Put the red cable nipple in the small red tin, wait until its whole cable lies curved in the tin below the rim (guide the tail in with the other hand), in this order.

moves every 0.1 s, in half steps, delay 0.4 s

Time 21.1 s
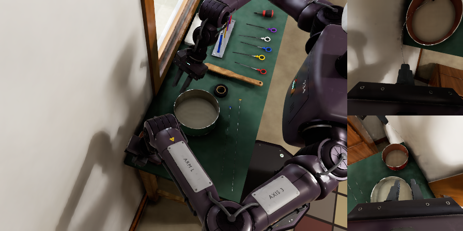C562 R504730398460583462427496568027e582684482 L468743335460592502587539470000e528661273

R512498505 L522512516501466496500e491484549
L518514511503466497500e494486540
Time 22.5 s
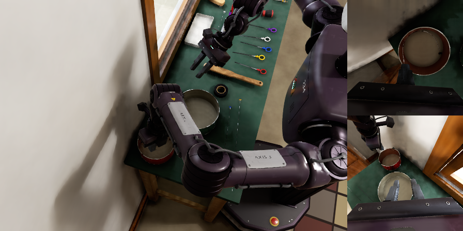C562 R519722410442574466450500587030e604682491 L481755350481597483578526557000e520657300

L504504499502494499500
L502502499
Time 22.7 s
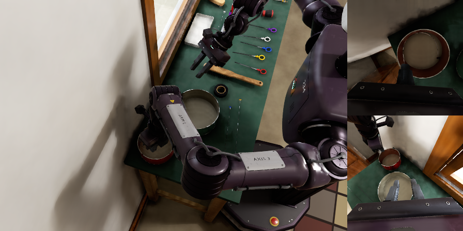C562 R519722410442574466450500587030e604682491 L482757350483597485570523568000e519659299

hold
hold
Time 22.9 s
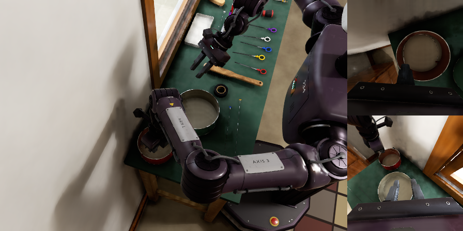C562 R519722410442574466450500587030e604682491 L483759350483598486561521576000e519661298

hold
R499502498 L501502497
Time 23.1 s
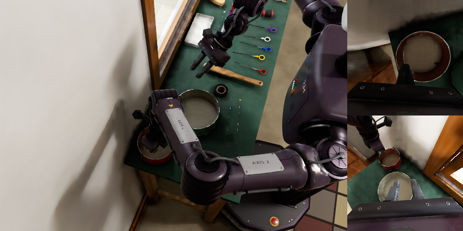C562 R519722410442574466450500587030e604682491 L483759350484598487559520578000e519661297

L501502496
hold
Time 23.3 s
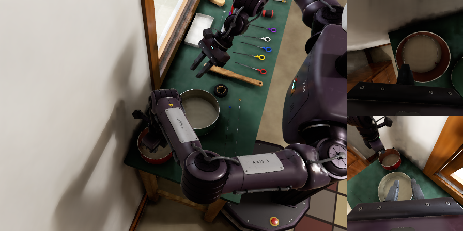C562 R519722410442574466450500587030e604682491 L483759350484598487559520578000e519661297

hold
hold
L504506499501486502500
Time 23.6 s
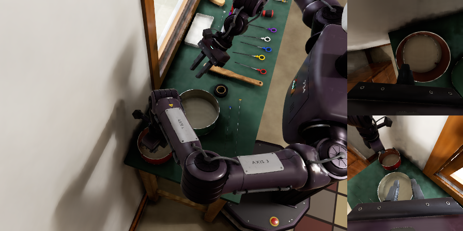C562 R519722410442574466450500587030e604682491 L483759350484598487559520578000e519661297

L504510499503472503500
L504514501504468505500
L506516500502470508500
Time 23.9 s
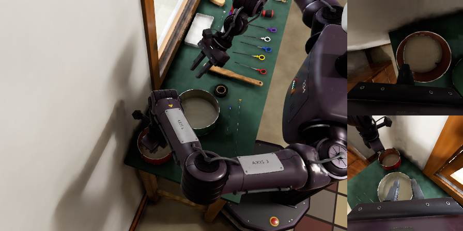C562 R519722410442574466450500587030e604682491 L482759350484598487559520578000e519661297

L509520501501470510500
L509524503500470513500
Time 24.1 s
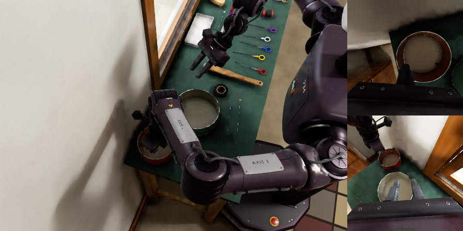C562 R519722410442574466450500587030e604682491 L483759350484598486558521579000e519662297

L510530505499474517500
L512534505498478521500
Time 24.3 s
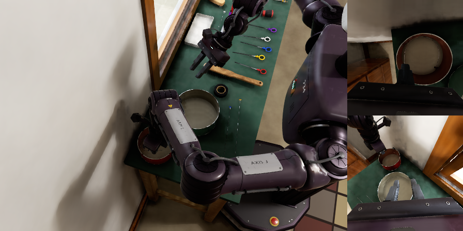C562 R519722410442574466450500587030e604682491 L483761350484598485545520587000e519663298

L512534505493484525500e496514539
L511532503491488526500e495516550
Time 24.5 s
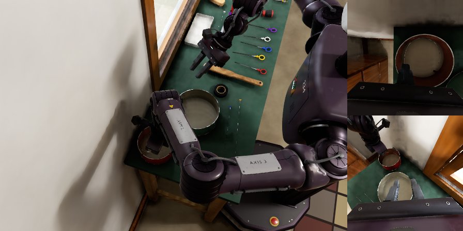C562 R519722410442574466450500587030e604682491 L484763350482597484533521592000e518665299

L510528505491492526500e497516551
L509524503491496524522e500520546
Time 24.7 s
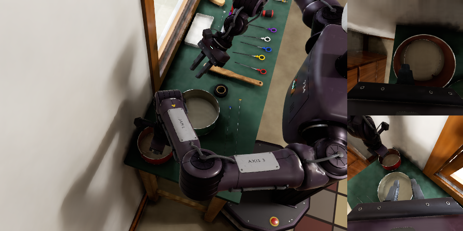C562 R519722410442574466450500587030e604682491 L484765351479596482525523594000e518667301

R501500497 L507514502495500516500e500514527
Le499502511
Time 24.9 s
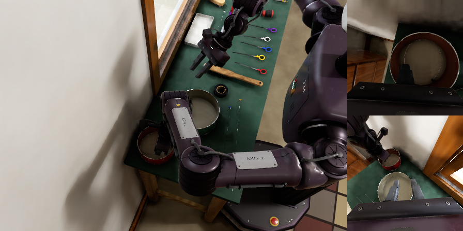C562 R519722410442574466450500587030e604682491 L486770351470593478513527595000e517669305

hold
hold
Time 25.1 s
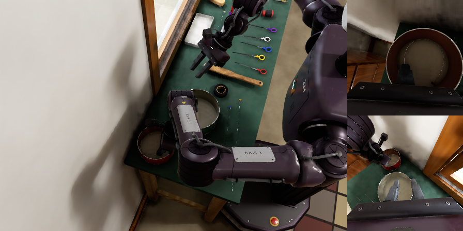C562 R519722410442574466450500587030e604682491 L487773352462589473507532595000e517671310

hold
L499500498500502500500
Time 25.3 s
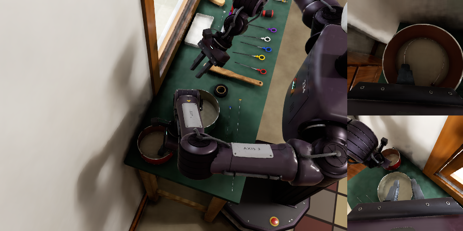C562 R519722410442574466450500587030e604682491 L487775353456585471505534594005e517673313

L497500499499516504500
L498500501498528507500
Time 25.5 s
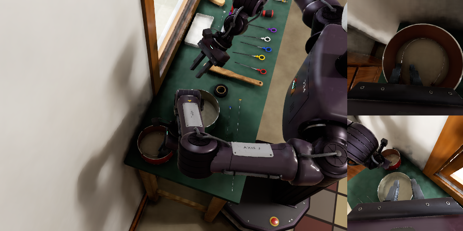C562 R519722410442574466450500587030e604682491 L488775352456585471505534594022e517673314

L498500501498534507500
L499502503499536504500
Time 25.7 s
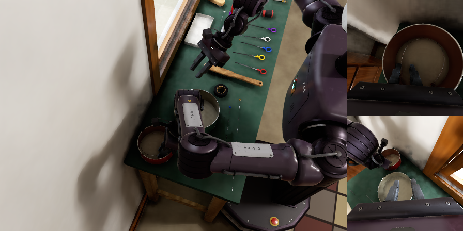C562 R519722410442574466450500587030e604682491 L487775352456585471505534594022e517673314

L499502503499538503500
L501500502498536501500e502498453
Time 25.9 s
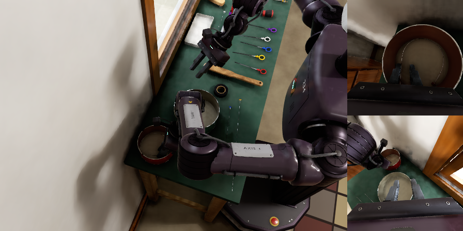C562 R519722410442574466450500587030e604682491 L487774353452584474512535593022e517672313

L500500500496534495500
L500502500494530487500
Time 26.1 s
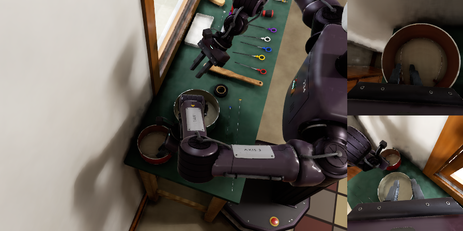C562 R519722410442574466450500587030e604682491 L487774353448583479520536591022e517671311

L502500499491518478500
L505500496486508471500
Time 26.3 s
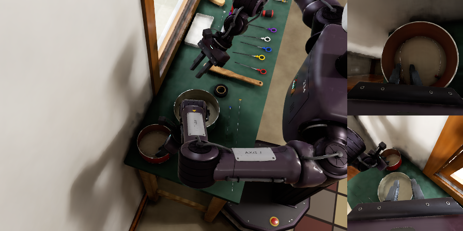C562 R519722410442574466450500587030e604682491 L486774353444582487536537586022e517669307

L505500496485502467500
L505498496485498467500
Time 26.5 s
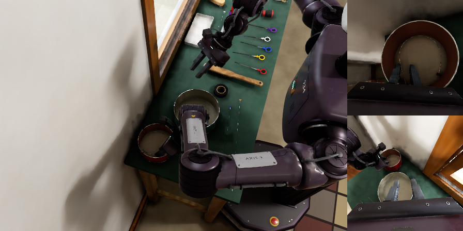C562 R519722410442574466450500587030e604682491 L486774353445583492544538581022e517670302

L504498494483496468500
L504498494484496469500
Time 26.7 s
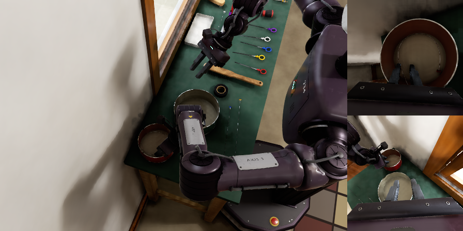C562 R519722410442574466450500587030e604682491 L486774353454588492555536575022e518668300

L505498496490498482500
hold
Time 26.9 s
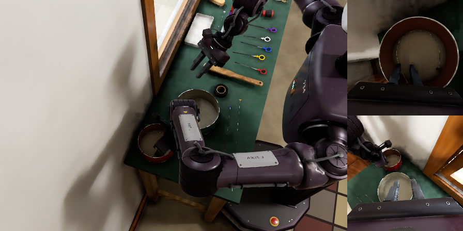C562 R519722410442574466450500587030e604682491 L487774353465593487560533573022e518667302

hold
L501502497500500500500
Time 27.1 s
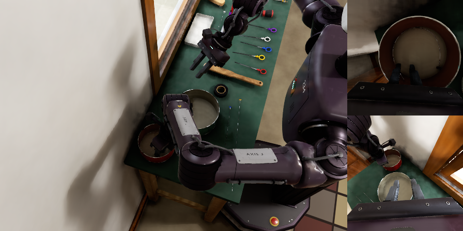C562 R519722410442574466450500587030e604682491 L487774353477595480563530572022e517667306

L501502497
L502496499
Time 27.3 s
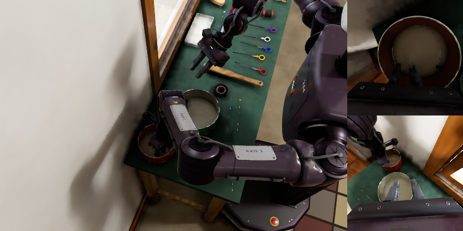C562 R519722410442574466450500587030e604682491 L487773353482596478564529572022e517668309

L503472501
L506444504502500499497
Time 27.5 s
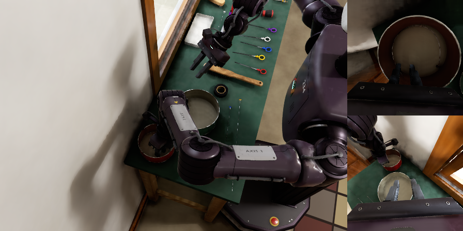C562 R519722410442574466450500587030e604682491 L487773353482596477564529571022e517668309

L508426504e508446493
L508420499503500501500e513432489
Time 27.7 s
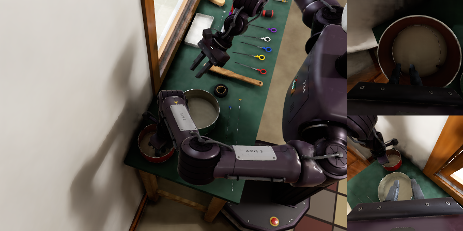C562 R519722410442574466450500587030e604682491 L487773353482596477564529571022e517668309

L508418491508500506500e518434465
L508420485515502508503e527434439
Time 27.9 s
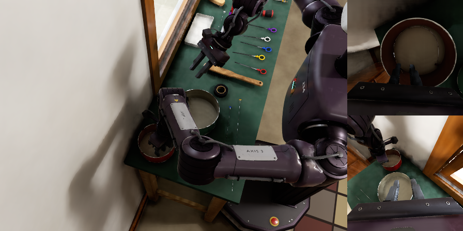C562 R519722410442574466450500587030e604682491 L488769353482596478564528571022e517666308

L506430479524504509500e533446418
L507442475527506512505
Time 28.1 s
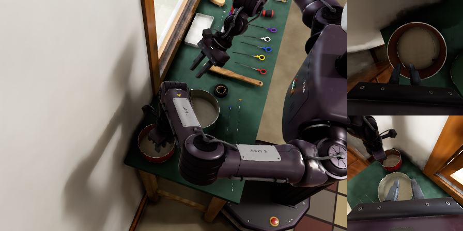C562 R519722410442574466450500587030e604682491 L488760354482596479564528572019e518661307

L504454473529506512500
L503464476529504512500
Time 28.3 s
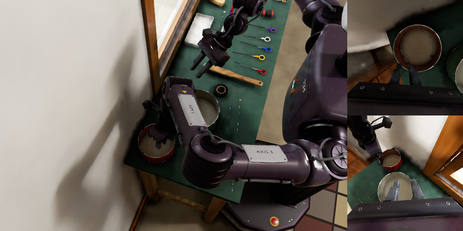C562 R519722410442574466450500587030e604682491 L489751353479596483563527573019e520653303

L503472476530504514500
L505478475530506514504
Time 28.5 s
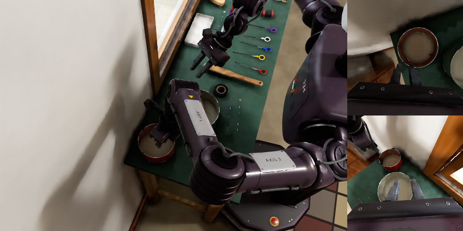C562 R519722410442574466450500587030e604682491 L490745351477597490564523573019e524647294

L504480473530506514500
L504484472530504514500
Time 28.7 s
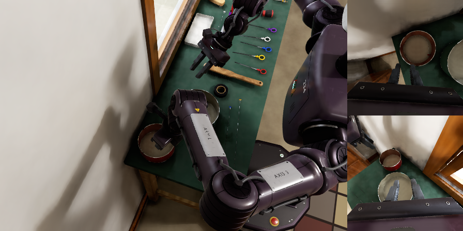C562 R519722410442574466450500587030e604682491 L490738348471595504564517575024e528646282

R502502499 L502488472530504514500
L502492474527506512500
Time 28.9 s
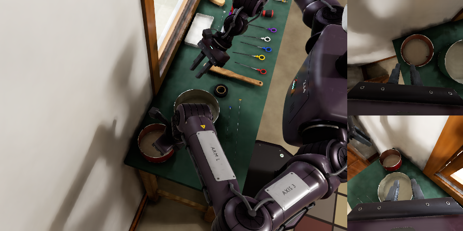C562 R519722410442574466450500587030e604682491 L490735345466593515565512575028e534648270

L503498482517504507500
L502500493505500503503
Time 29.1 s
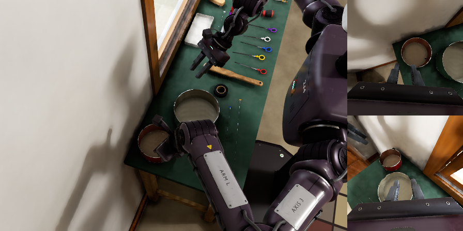C562 R519722410442574466450500587030e604682491 L490733343462590524566508575028e541653259

hold
L501502504
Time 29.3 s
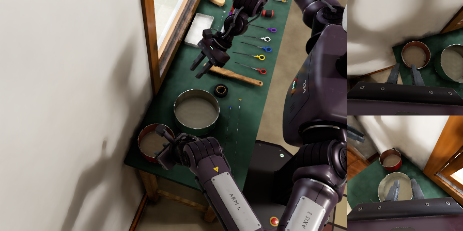C562 R519722410442574466450500587030e604682491 L491732340458584534567503574028e550660249

hold
L502500499500500500503
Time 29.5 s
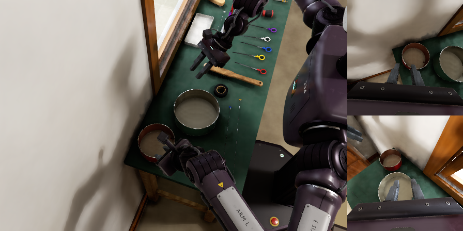C562 R519722409442574466450500587030e604682491 L491731337456580541568500573028e556666244

hold
hold
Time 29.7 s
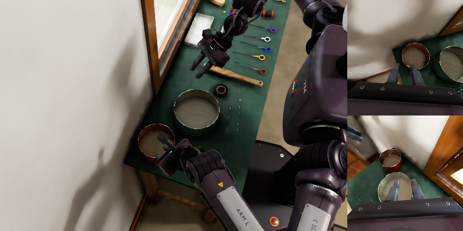C562 R519722410442574466450500587030e604682491 L491731338456580541568500573028e557666244

hold
hold
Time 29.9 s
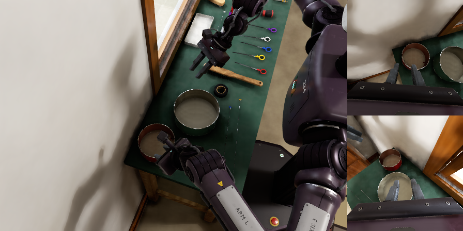C562 R519722410442574466450500587030e604682491 L491731338456580541568500573031e556666244

hold
L504502501
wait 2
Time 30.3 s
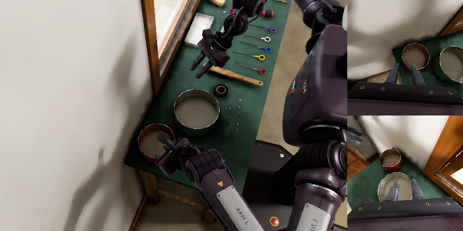C562 R519722410442574466450500587030e604682491 L491731338456580541568500573031e556666244

hold
hold
hold
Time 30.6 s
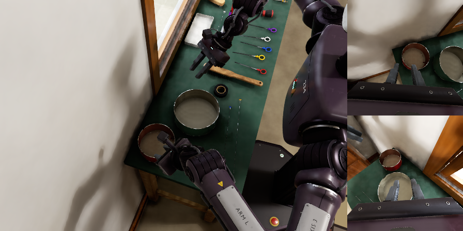C562 R519722410442574466450500587030e604682491 L491731338456580541568500573031e556666244

hold
hold
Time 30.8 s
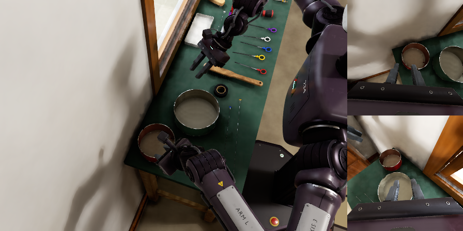C562 R519722410442574466450500587030e604682491 L491731338456580541568500573031e556666244

hold
hold
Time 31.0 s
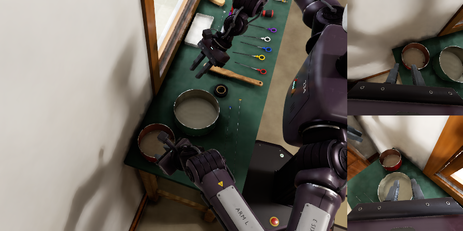C562 R519722410442574466450500587030e604682491 L491731338456580541568500573031e556666244

hold
hold
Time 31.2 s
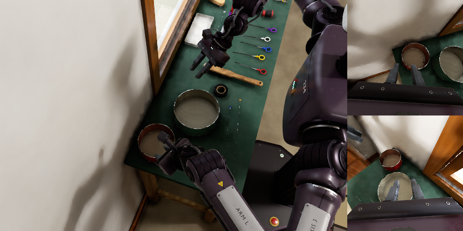C562 R519722410442574466450500587030e604682491 L491731338456580541568500573031e556666244

hold
hold
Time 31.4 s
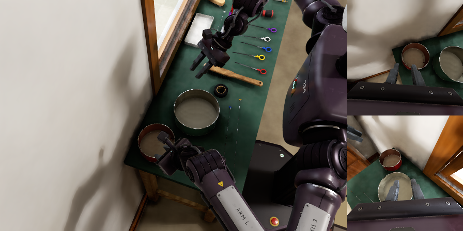C562 R519722410442574466450500587030e604682491 L491731338456580541568500573031e556666244

hold
hold
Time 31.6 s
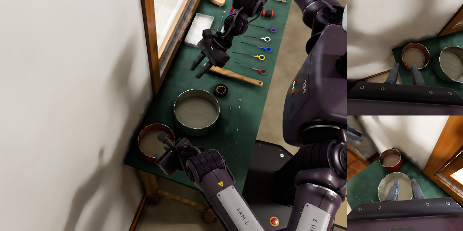C562 R519722410442574466450500587030e604682491 L491731338456580541568500573031e556666244

hold
hold
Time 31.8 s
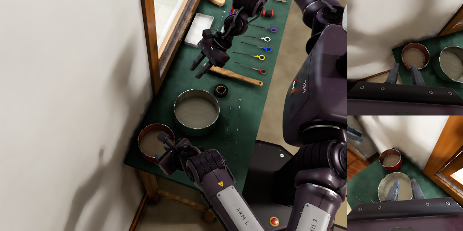C562 R519722410442574466450500587030e604682491 L491731338456580541568500573031e556666244

hold
hold
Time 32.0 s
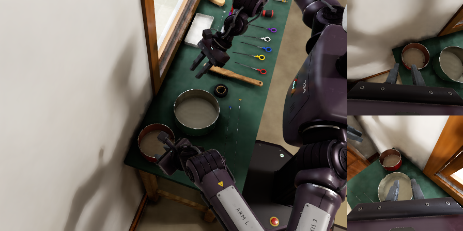C562 R519722410442574466450500587030e604682491 L491731338456580541568500573031e556666244

done
